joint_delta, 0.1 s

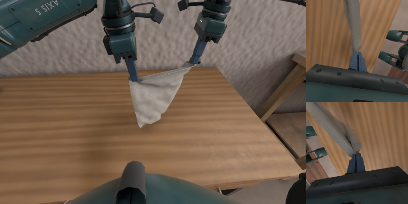R joints 122 40 -111 84 -58 87 -40, 504 -197 1086, -1 17 -99, 99 -16 -3, 3. L joints 98 17 -74 91 -80 101 -14, 436 5 1081, 0 -13 -99, -100 1 0, 2. Torso joints 365. Base. Head -7 45. Camera 110 -10 1296, 70 -8 -70, -12 -99 0

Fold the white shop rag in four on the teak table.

R519483516504512515497502 L539534486468536506446502 T501 B500500500
